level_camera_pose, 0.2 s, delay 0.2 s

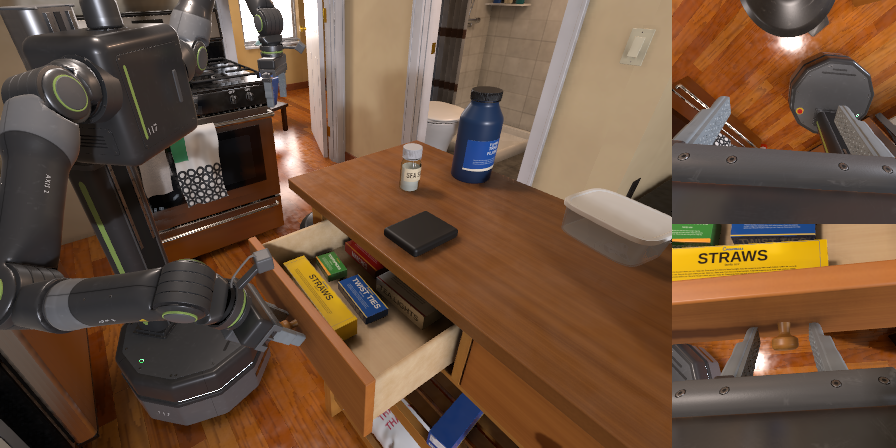R -92 489 417, 53 77 36, 56 0 -83, 51. L -191 297 1163, 0 100 0, -20 0 -98, 110. Camera 528, -1 56 83, 100 2 0
R477622354553577536556500417051 L452574541500600500480500402110

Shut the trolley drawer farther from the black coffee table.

R497622368553576536556500417051 L453574541500600500481500402110
